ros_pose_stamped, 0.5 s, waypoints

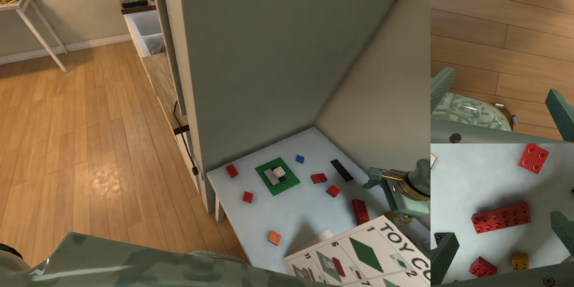R 373 -445 834, -1 -1 -100, 100 -7 -1, 110. L -59 315 513, -20 30 -93, 84 55 0, 110. Base. Camera 139 12 1362, 58 10 -81, 16 -99 0
right_pose: {position: {x: 0.3726, y: -0.4454, z: 0.8337}, orientation: {x: -0.732, y: -0.681, z: 0.007, w: 0.001}}
right_gripper: {position: 0.1098}
left_pose: {position: {x: -0.0588, y: 0.3146, z: 0.5127}, orientation: {x: -0.467, y: -0.864, z: -0.088, w: 0.163}}
left_gripper: {position: 0.1100}
base: {forward: 0.0000, left: 0.0000, turn_left: 0.000}

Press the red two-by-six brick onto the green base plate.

right_pose: {position: {x: 0.3650, y: -0.4634, z: 0.7796}, orientation: {x: -0.731, y: -0.683, z: 0.004, w: -0.001}}
left_pose: {position: {x: -0.0587, y: 0.3147, z: 0.5126}, orientation: {x: -0.467, y: -0.864, z: -0.088, w: 0.163}}
base: {forward: 0.0000, left: -0.0002, turn_left: 0.000}
